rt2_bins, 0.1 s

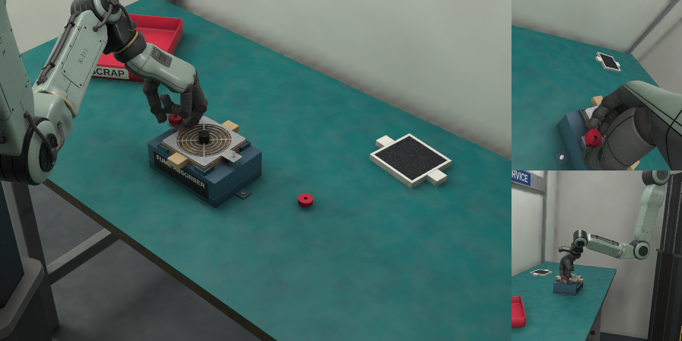R 511 -118 99, 1 0 -100, 12 -99 0, 31, tips 20 31 149, 31 81 150, 9 81 150, -13 48 80. Base. Camera -693 -530 992, 76 16 -63, 21 -98 1

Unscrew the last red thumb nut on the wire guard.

0 128 128 128 130 128 94 186 128 128 128 128 128 128 128 128 128 128 128 128 128 128 128
